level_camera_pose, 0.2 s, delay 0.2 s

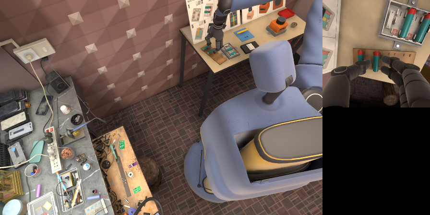R 302 1004 993, -1 100 0, 60 1 -80, 26, tips 0 -25 177, 15 23 178, -15 23 178. Base. Camera 1849, -5 88 47, 100 6 0
R576751498499600500560501420026t500500500i500500500m500500500 B500500500

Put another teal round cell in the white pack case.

R575755498499600500560501420027t500499500
